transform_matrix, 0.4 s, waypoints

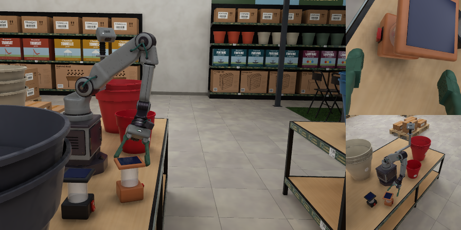R 250 -182 112, -12 -60 -79, -93 -21 30, 100. Camera 408 -1246 500, -1 98 -20, 100 2 2
matrix: 0.348 -0.930 -0.120 0.250 -0.772 -0.212 -0.599 -0.182 0.531 0.302 -0.792 0.112; gripper: 0.100

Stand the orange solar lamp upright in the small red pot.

matrix: 0.288 -0.958 -0.005 0.249 -0.871 -0.260 -0.416 -0.212 0.398 0.124 -0.909 0.148
